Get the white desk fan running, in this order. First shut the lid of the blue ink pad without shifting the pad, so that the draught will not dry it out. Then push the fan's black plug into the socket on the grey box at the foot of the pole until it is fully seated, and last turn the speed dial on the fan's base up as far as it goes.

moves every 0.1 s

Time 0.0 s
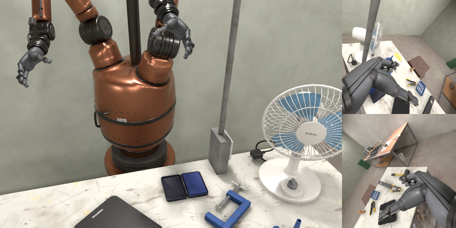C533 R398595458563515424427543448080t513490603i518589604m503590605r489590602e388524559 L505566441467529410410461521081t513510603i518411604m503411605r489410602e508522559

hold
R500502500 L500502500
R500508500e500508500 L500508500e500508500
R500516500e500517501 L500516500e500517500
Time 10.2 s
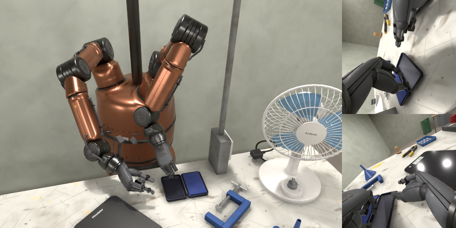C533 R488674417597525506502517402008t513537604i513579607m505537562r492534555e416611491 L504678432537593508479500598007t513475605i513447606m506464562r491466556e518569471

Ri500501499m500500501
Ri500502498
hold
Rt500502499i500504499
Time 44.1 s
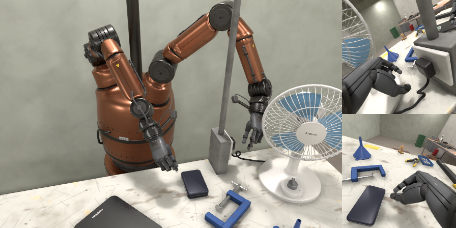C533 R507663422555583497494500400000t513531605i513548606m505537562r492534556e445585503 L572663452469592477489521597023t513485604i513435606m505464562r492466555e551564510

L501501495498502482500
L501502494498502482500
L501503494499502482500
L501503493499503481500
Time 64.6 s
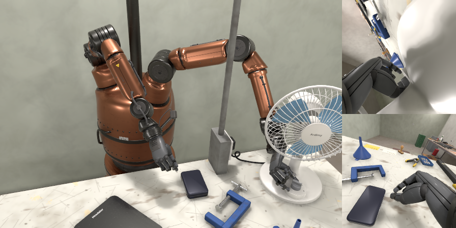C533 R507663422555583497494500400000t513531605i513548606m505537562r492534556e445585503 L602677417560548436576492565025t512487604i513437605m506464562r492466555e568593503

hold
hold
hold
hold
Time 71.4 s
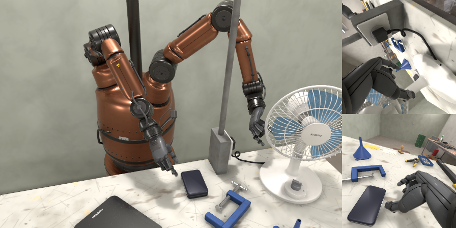C533 R507663423555583496494500400033t513508604i512571606m505537563r492534556e445585503 L591660456559549436576492564043t513499604i513422605m506464562r492466555e553566512

hold
hold
hold
hold
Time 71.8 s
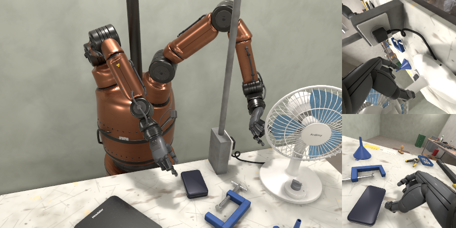C533 R507663423555583496494500400033t513508604i512571606m505537563r492534556e445585503 L591660456559549436576492564043t513499604i513422605m506464562r492466555e553566512

done
